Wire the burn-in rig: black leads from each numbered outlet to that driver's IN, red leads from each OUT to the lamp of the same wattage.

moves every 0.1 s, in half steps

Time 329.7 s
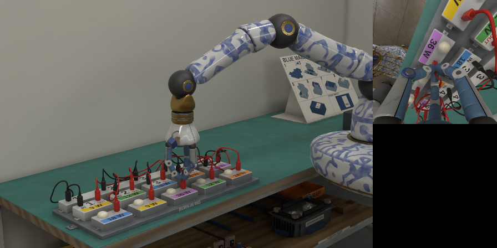C514 R494633631499600500431499572002t500493645i508504647m490505647e563539662

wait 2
R502506498t500511493i481489486m519489487
R500498500t500495498i497498494m504498495
R500488500t500478501i516509499m485509499
R500474500t500472502i523514500m479513500
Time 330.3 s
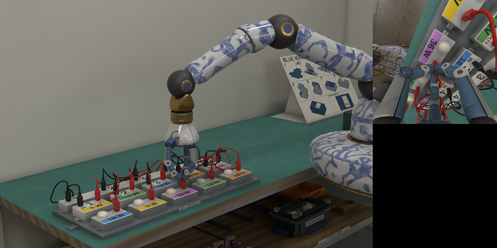C514 R494632631500600500431500572007t500487644i509504644m489505645e563539662

R502460502t500476502i524514502m476515501
R502452500t500489501i514508501m480512501
R509442496t500497500m489507500
R521434488i501501500m496503500
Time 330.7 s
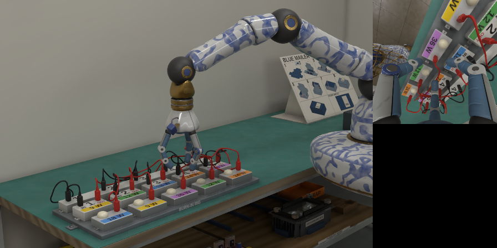C514 R495622631500600499431500573059t500464647i531518646m464521646e566534663

R548434475m503498500
R573438460500498500500m505497501
R592448449e560432496
R603460443e560438494
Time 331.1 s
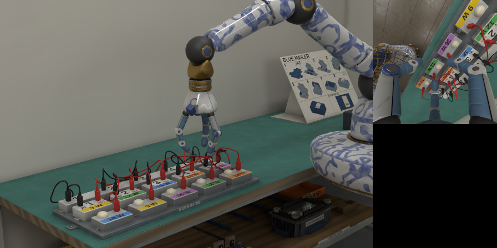C514 R509609623499600499431500572057t500464647i531518646m467519647e577521662

R601472445
R591478451
R580482459
R561486469
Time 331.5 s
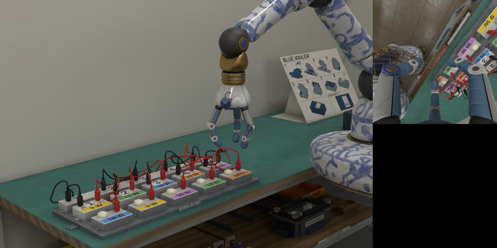C514 R529604613499600499431500572056t500464647i531518646m468518647e589511660

R526492491
R494498509
R485502513
hold
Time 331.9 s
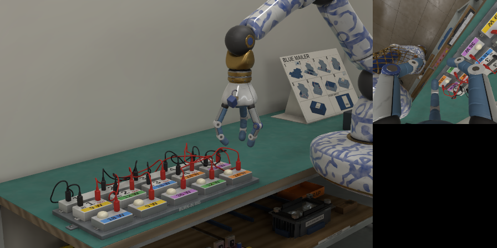C514 R531603613500600499431500572056t500464647i531518646m468518647e590510661

hold
hold
hold
hold
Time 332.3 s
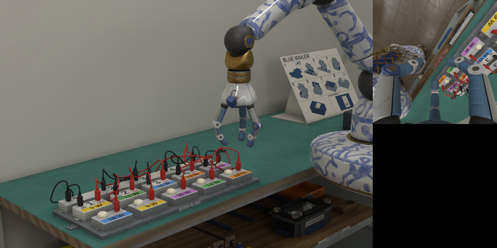C514 R531603613500600499431501572056t500464647i531518646m468518647e590510661

hold
hold
hold
hold
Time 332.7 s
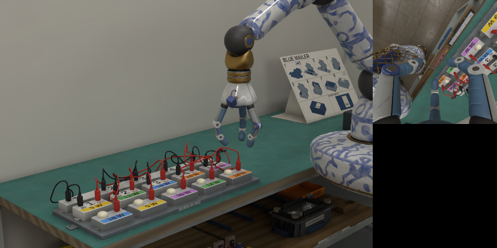C514 R531603613500600499431501572056t500464647i531518646m468518647e590510661

done
